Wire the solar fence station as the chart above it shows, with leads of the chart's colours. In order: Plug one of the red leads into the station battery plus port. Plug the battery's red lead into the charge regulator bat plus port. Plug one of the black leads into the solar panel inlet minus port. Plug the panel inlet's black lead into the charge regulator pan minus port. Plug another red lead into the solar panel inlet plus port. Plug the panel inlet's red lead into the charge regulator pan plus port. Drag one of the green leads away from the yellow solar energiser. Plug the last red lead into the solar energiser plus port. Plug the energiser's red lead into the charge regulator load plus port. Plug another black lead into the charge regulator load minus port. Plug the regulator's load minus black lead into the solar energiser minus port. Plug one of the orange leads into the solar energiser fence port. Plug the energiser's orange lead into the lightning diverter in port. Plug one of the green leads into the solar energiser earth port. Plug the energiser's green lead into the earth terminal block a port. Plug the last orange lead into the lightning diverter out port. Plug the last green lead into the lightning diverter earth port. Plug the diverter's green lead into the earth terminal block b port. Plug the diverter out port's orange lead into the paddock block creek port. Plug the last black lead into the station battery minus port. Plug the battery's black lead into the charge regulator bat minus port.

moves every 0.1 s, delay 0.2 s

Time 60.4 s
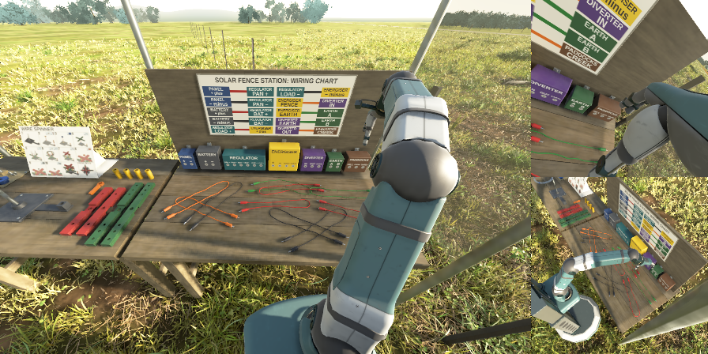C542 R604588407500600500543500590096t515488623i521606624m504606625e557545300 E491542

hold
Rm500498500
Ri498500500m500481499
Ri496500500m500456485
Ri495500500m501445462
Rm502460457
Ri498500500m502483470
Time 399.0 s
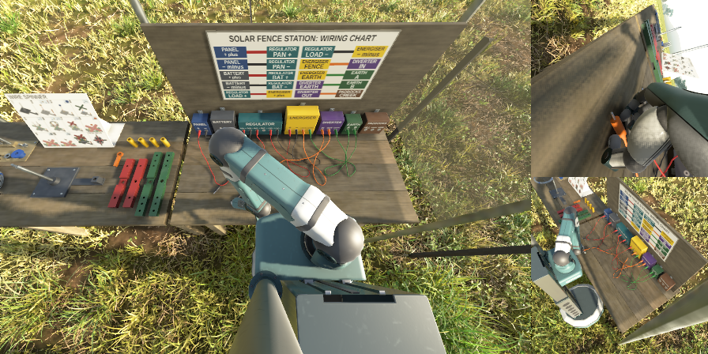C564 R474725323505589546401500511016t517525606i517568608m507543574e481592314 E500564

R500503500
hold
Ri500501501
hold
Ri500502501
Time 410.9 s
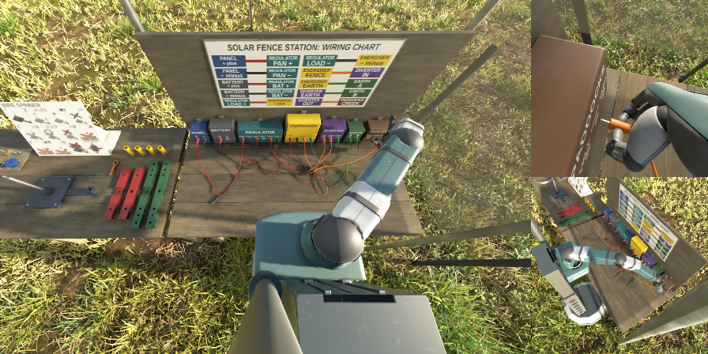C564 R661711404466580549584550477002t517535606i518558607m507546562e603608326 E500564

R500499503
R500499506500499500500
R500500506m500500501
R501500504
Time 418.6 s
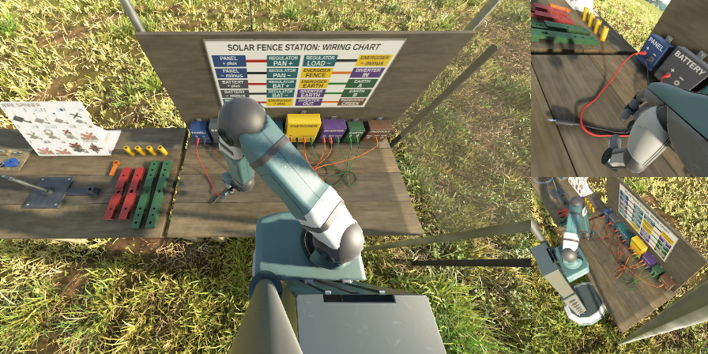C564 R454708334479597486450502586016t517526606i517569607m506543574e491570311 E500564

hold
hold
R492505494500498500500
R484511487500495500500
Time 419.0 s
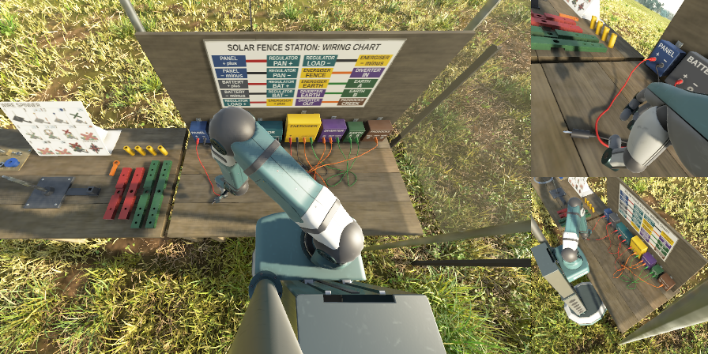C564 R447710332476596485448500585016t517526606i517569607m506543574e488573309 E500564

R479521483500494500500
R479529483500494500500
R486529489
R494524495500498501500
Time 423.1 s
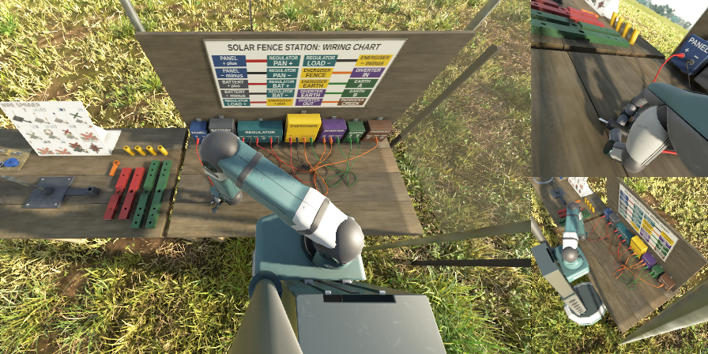C564 R439723325477596483442500581001t519533607i519555608m506544569e479587307 E500564

R539452510481533509500m500500497
R530456521478539510500t501516490i504481488m500500497
R519462530478541511500t501518488i504479485
R510470538478543512500t501520486i505478483m500501498
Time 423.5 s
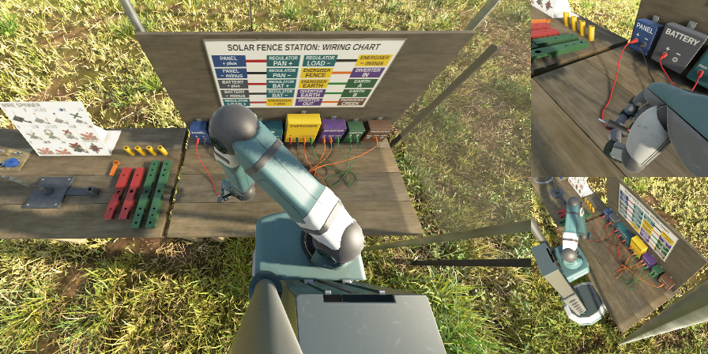C564 R454704326458588476476515596001t519533607i519555609m506544565e489570308 E500564

R503477545478543513500t501522484i505476481
R497485552479543513500m500501499
R492491557480543512500t501522485
R490499562481542512500
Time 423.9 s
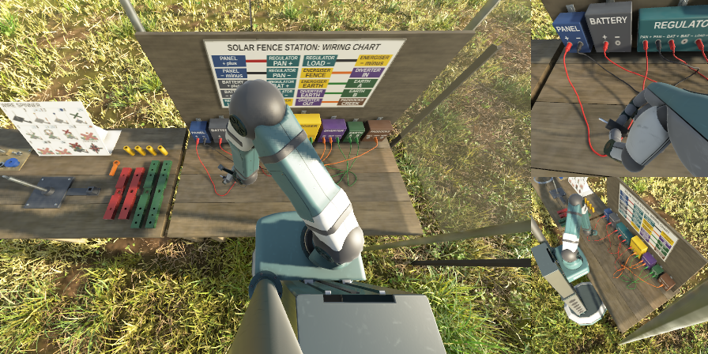C564 R456692342431571485528545585001t519533607i519555609m506544563e500558309 E500564

R489505565483541512500
R489513566485538511500
R489519565487534509500
R492526563489530508500
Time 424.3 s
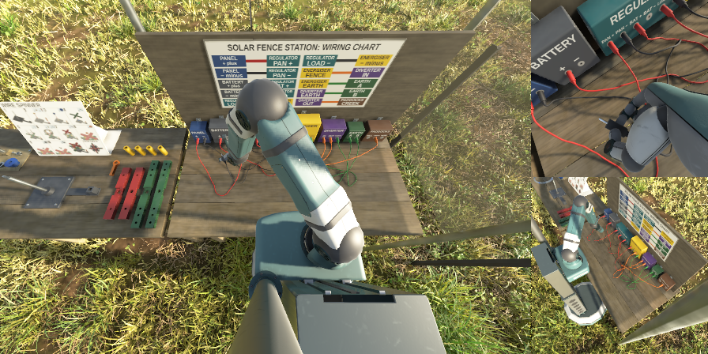C564 R450692369419557514557571542001t519534607i519555609m506545562e502562315 E500564

R494530559492526507500
R497530549494519505500
R499525536496513503500
R501514520498507502500
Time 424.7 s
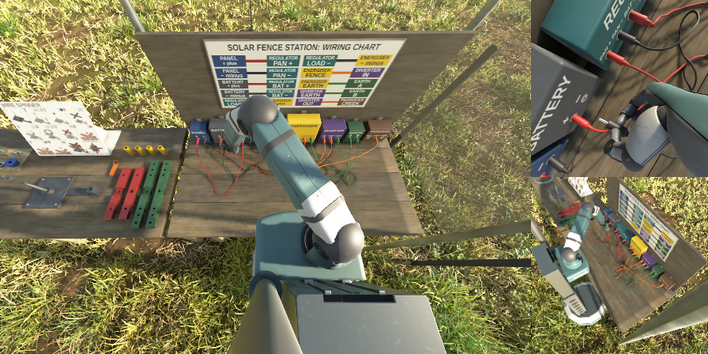C564 R447702395424552539558581507001t519534607i519555609m506545562e500579325 E500564

hold
R502500501t501520486i505477483
Rt500517489i504480486m500501499
Rt500513492i503484489m500501498
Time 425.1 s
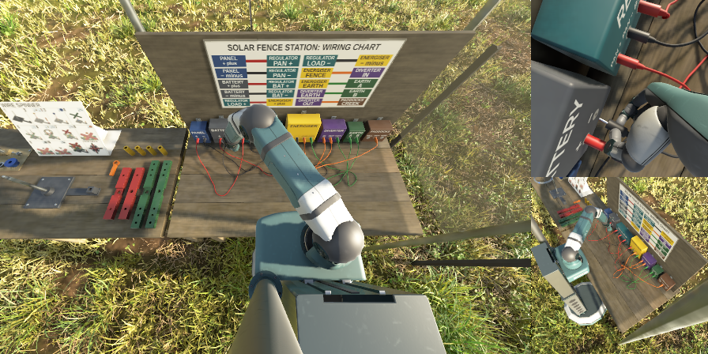C564 R447707402427552544557582499001t519534607i519555609m506545562e499589330 E500564

R500500500500500500500t500509494i503486492
R500500500499500499500m501500500
R500502501498499497500m500500501
R500503502496498496500
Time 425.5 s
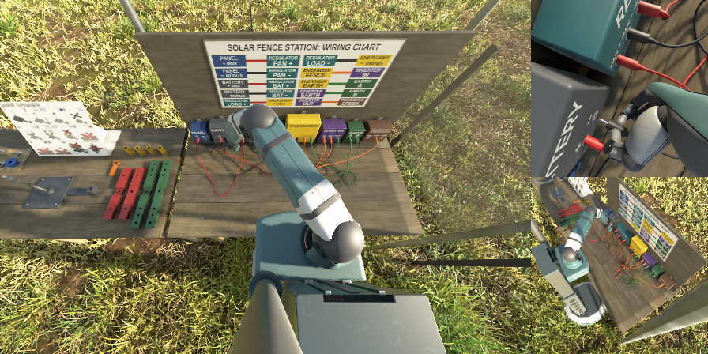C564 R447708402427552544557582499003t520533607i518555609m506546561e500589330 E500564

R500503503496497495500
R501502502497498496500
R501501500498499498500
hold
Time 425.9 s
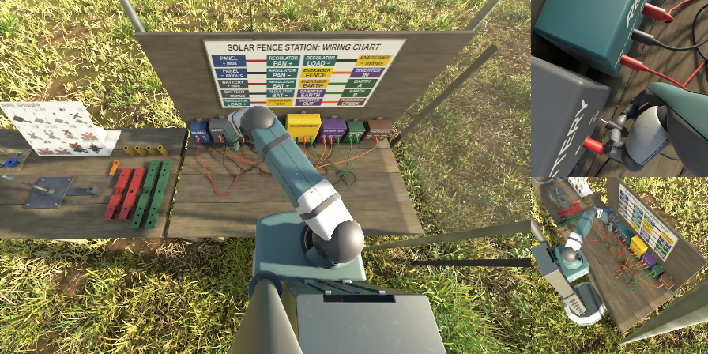C564 R447709403428558539562579497003t520533607i518555609m506546562e500591331 E500564

hold
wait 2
R500499500501500501500
R500499503501501501500
R500499507
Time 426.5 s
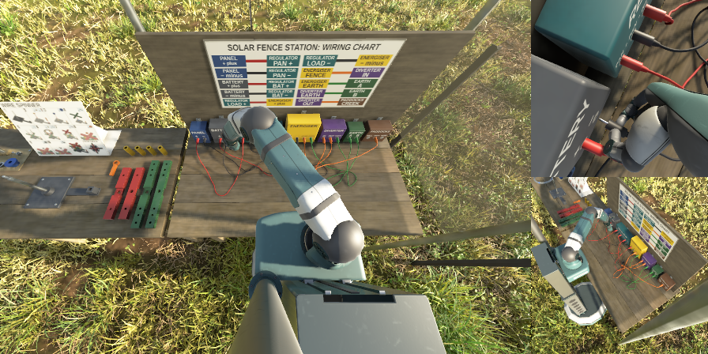C564 R447709403429559538562578496003t520533607i518555609m506546562e499592331 E500564

R502499508500501500500
R503498506
R502497504
Rt500512493i504484489m500499501
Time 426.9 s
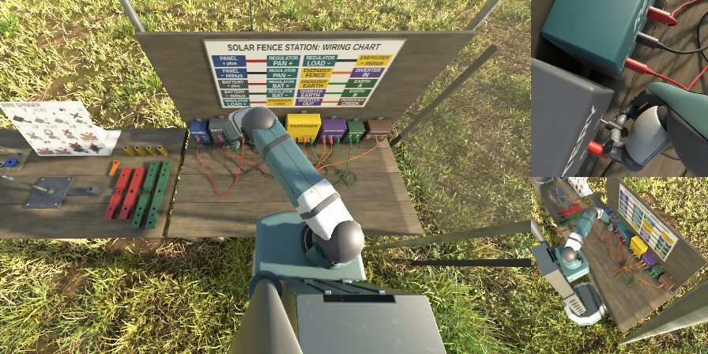C564 R448709405429558539562578496003t519533607i518555609m506546562e500593331 E500564

Rt500515491i504482487
Rt501517489i505480485
R500498503500501501500t501520487i505477482
R500498504502503502500t502522485i506476480
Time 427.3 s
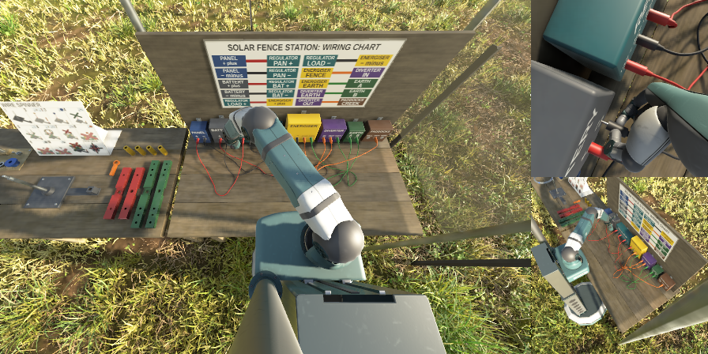C564 R448709405429558539562578496002t519533607i519555609m506545562e500593332 E500564

R499498506503504504500
R498497509
R498497511501502501500
R498497512501501501500
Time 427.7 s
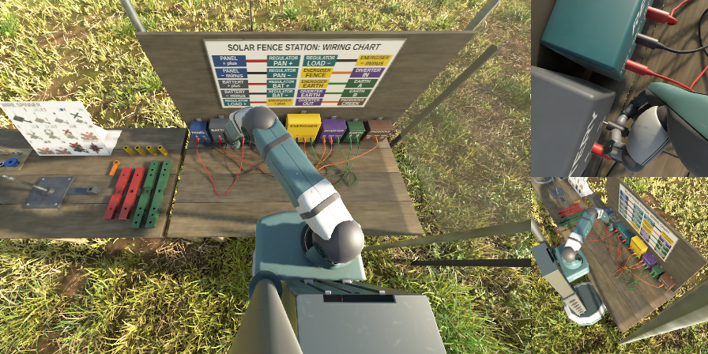C564 R448708406429556543560580496002t519533607i519555609m506545563e500593332 E500564

R497497514
R497497511
hold
hold
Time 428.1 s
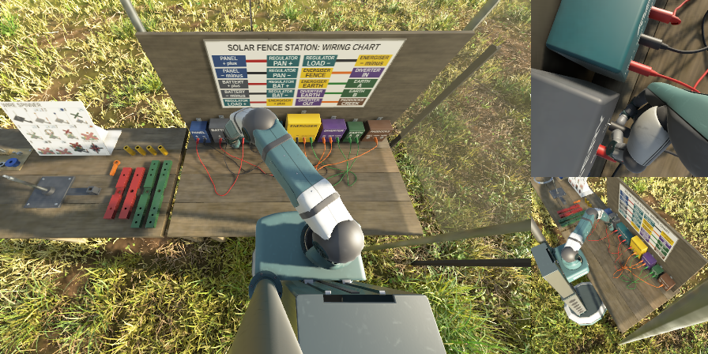C564 R448709409429555544559580495001t517534607i519555609m506545563e500594333 E500564

R499498503t503517490i505480487
R501498499t501506497i502492496
R501498498t500499500i500501500
R501498498t500497499i500503499
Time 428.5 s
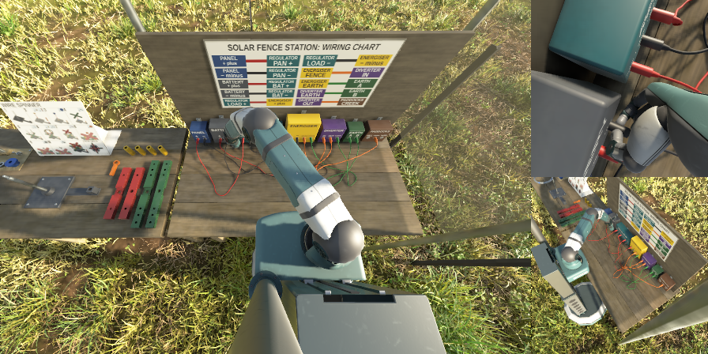C564 R448708409429554544559581495001t517534607i518555609m506545563e501594332 E500564

R504495496t500495499i499504499
R508491492t499489500i498513498m500499505
R511482489t499492501i498511499m500499506
R514473488501499499500t500498500i499507499m500500506
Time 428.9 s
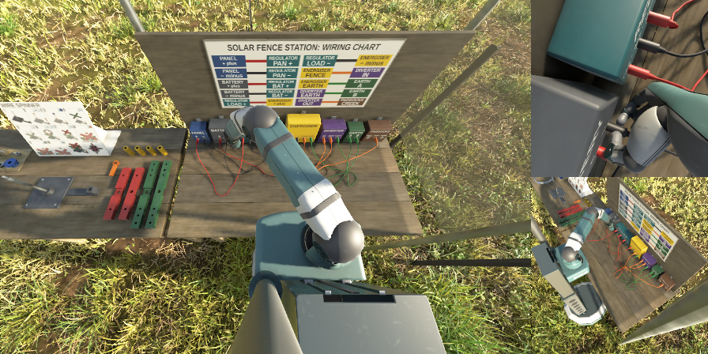C564 R449707407429554545559581495006t517531606i518559609m506545563e501592332 E500564

R524467485505488496500i500501499m500500506
R536466481509476491500i500499500m500500505
R549475477512471488500m500500504
R556486474513471487500m500500502
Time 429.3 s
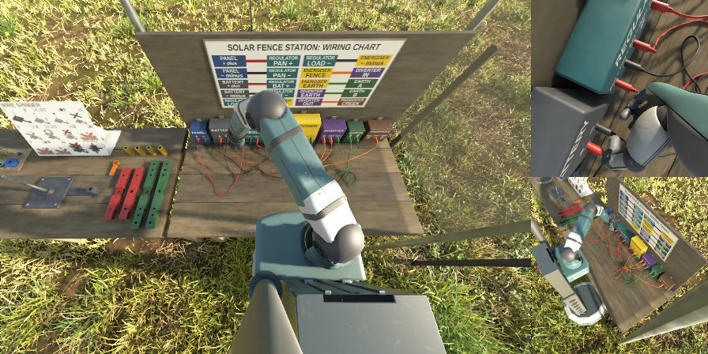C564 R457696401426555539562578506017t517525607i517569607m506544571e505579329 E500564

R559495473512473486500
R560499473512475485500
R561502473511476484500
R561503473511477483500
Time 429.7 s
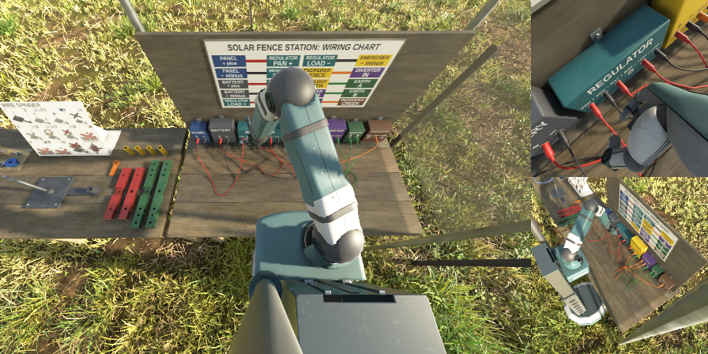C564 R480690389426565520565561545016t517525607i517569608m506544574e516564325 E500564

R561505474510478483500
R560507474509480482500
R560508474509480481500
R560509474508480479500
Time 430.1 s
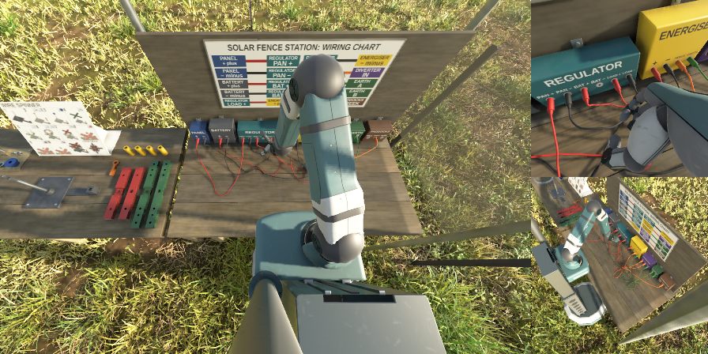C564 R506692377439579509558537573016t517525607i517569608m506544574e528558325 E500564

R560512474508479477500
R557513476507478475500
R545513481505478477500
R530512487504481480500
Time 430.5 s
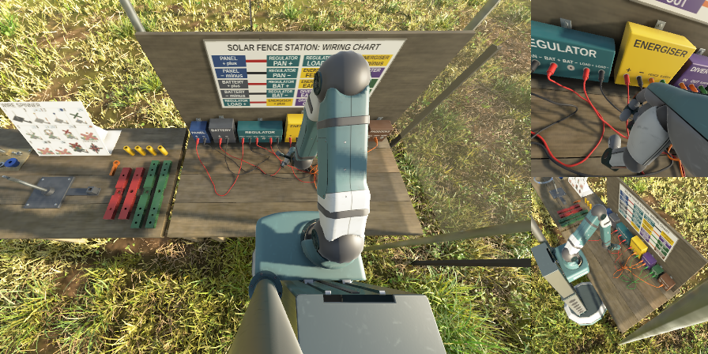C564 R528696367460592505544514589016t517525607i517569608m506544574e540558327 E500564

R516508494502488488500
hold
hold
R500499500500500500500
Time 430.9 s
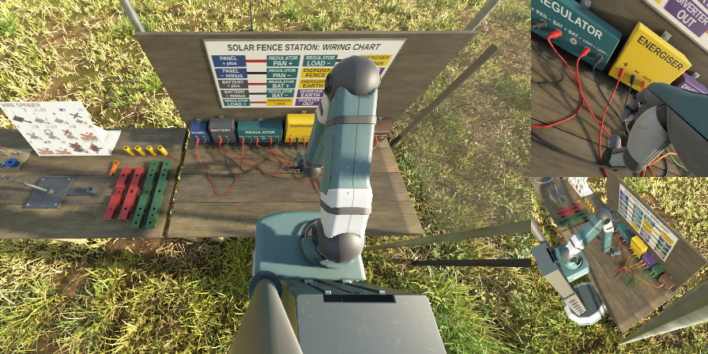C564 R542701361486599503521500598016t517525607i517569608m506544574e547562331 E500564

R499501499
R494507495500498500500
R489514491500497500500
R485524488500496500500
R485532488500495500500
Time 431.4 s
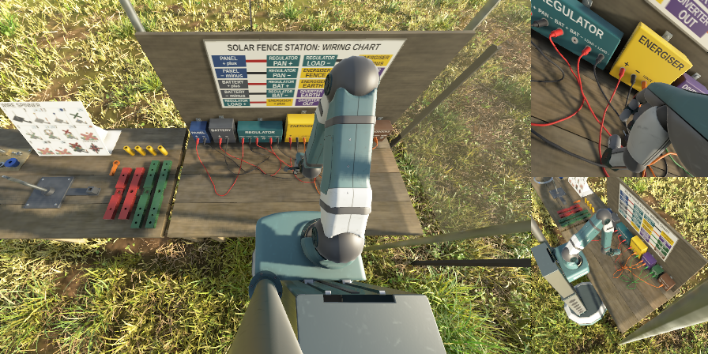C564 R542702361486599503520500598016t517525607i517569608m506544574e547563332 E500564

R487538490500496500500
R491538492500497500500
R495530495
R498520498
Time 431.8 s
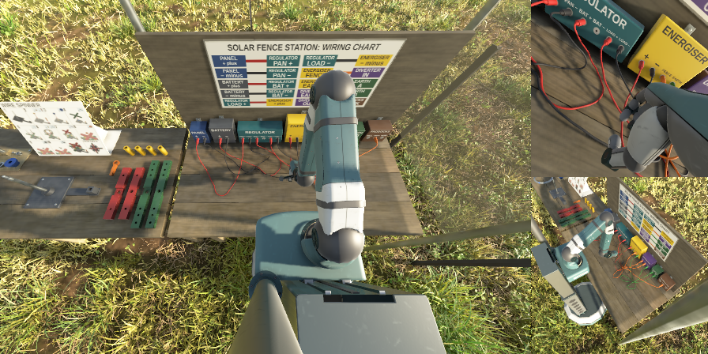C564 R537713356486599502514500599016t517525607i517569608m506544574e543576339 E500564

R499512500
R500509500
hold
hold
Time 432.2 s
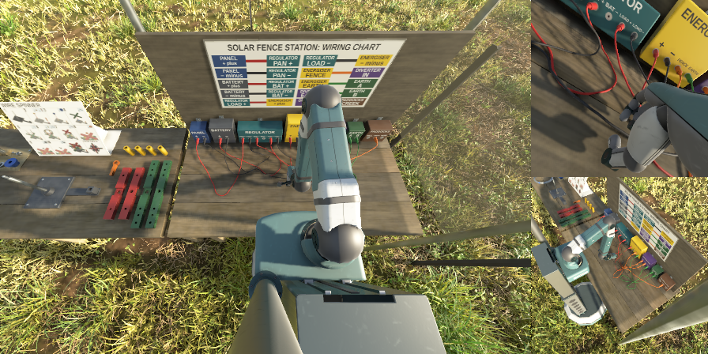C564 R535725355486599502512500599016t517525607i517569608m506544574e541587344 E500564

hold
hold
Rt501504500i501495500
hold
Rt501504500i501495500
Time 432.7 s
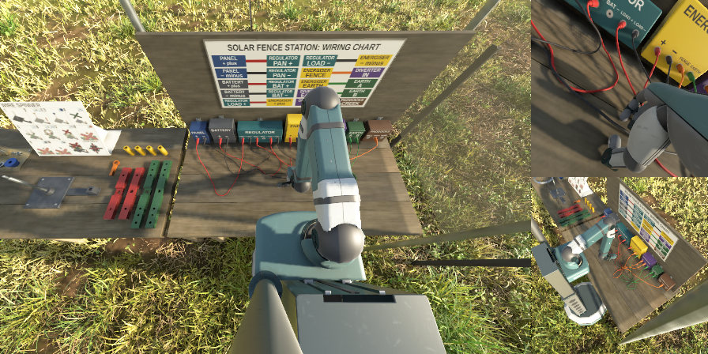C564 R535726355486599502512500599016t517525607i517569608m506544574e541588344 E500564

Ri500495500
Rt500502500i500495500
Rt500502500i501495500
Rt500503500i501495500
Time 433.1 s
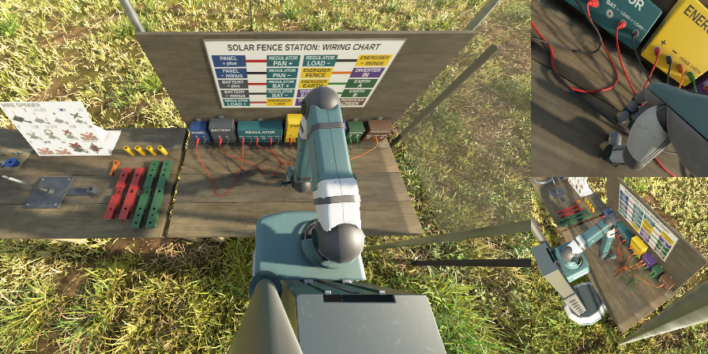C564 R535726355486599502512500599008t518530607i518562608m506544574e541588344 E500564

Rt500503500i501495500
Rt500504500i500495500
Rt500504500i500495500
hold
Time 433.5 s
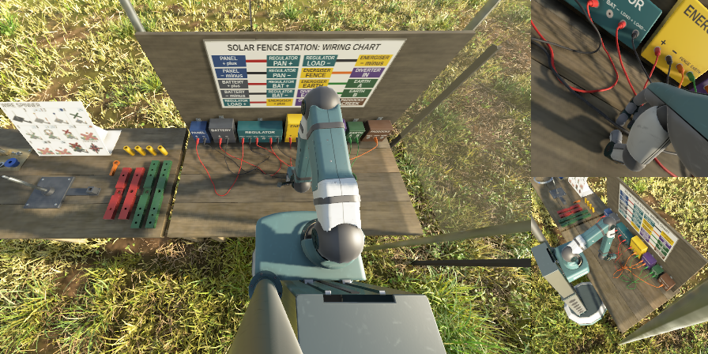C564 R535726355486599502512500599002t518533607i519556608m506544574e541588344 E500564

Rt500503500i501495499
Rt500504499i501495498
Rt500505499
Rt500502498i501497498
Rt500505497i501494496m500500498
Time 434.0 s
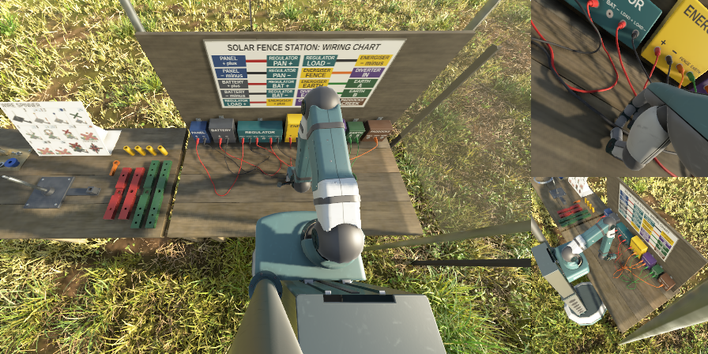C564 R535726355486599502512500599000t518537608i519552609m506544574e541588344 E500564

Rt500508495i501492494m500500497
Rm500500497
Ri500492495m500500497
Rm500500497
Rm500500497
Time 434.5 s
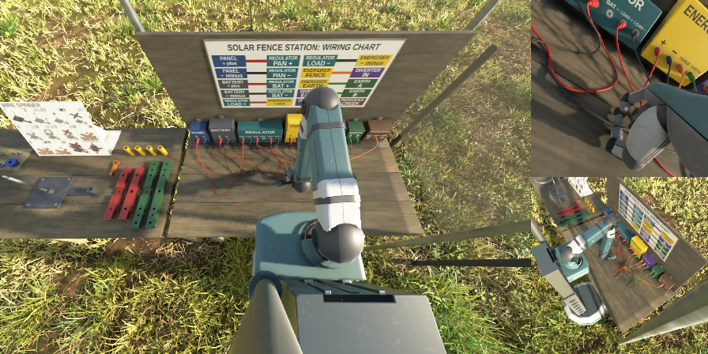C564 R535726355486599502512500599000t519537606i523550608m506544571e541588344 E500564

Rm500500497
Rm500500497
Rm500500497
Rm500500497
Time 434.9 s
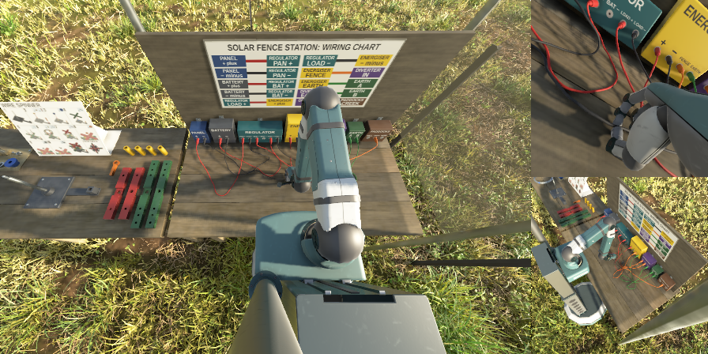C564 R535726355486599502512500599000t519537606i523550608m506544567e541588344 E500564

hold
Rm500501498
R499500499
R497499495500499500500
R494499491500498500500
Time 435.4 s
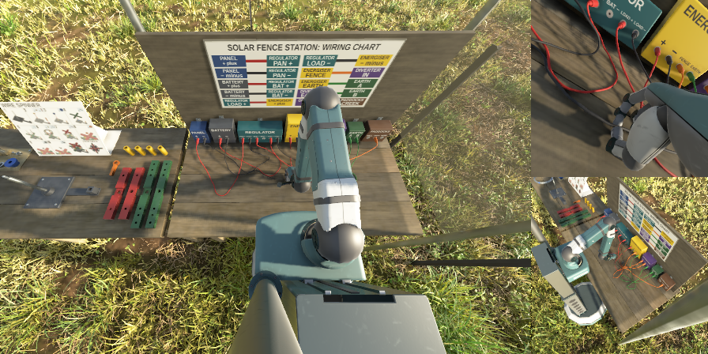C564 R535726355486599502512500599000t519537606i523550608m506544563e541588344 E500564

R489499485500496500500
R485500480500495500500
R484500478500494500500
R482500478500493500500
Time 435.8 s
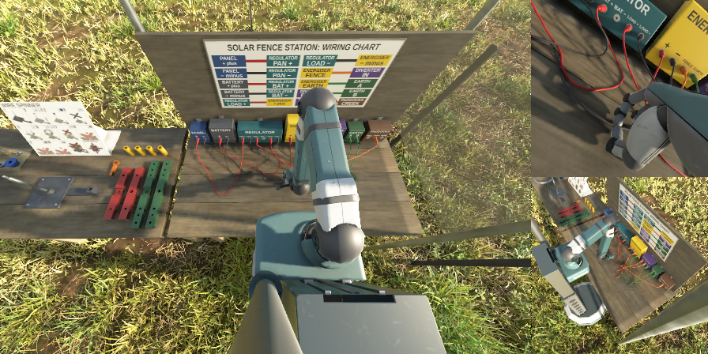C564 R531725350486599501508500600000t519537606i523550608m506545563e538589344 E500564

R480500480500492500500
R477500483500491500500
R476500484500491500500
R476501483500491500500
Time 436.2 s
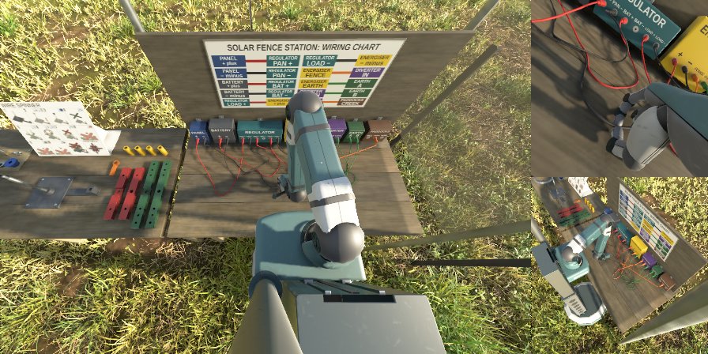C564 R524725342486599500498500600000t518538606i523550607m506545563e530591343 E500564

R476501481500490500500
R475501481500489499500
R475502482500489499500t508500503i499494497
R475501487500490499500t506501502
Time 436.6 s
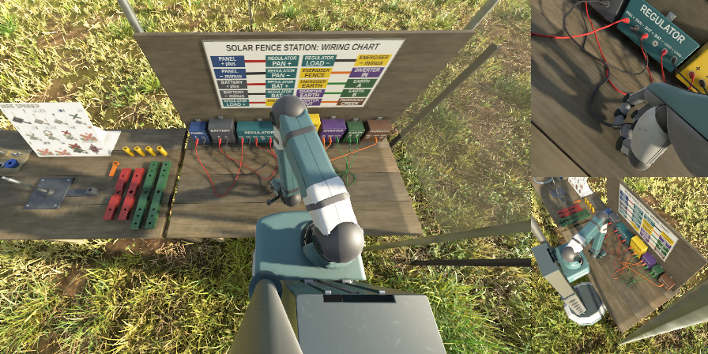C564 R513725335485599498485500599000t511546600i522547605m506545563e518592340 E500564

R477500491500490500500t506502501i500495497
R476500491500490500500t507503500
R474500489500490500500
R473500490500490500500t507504499
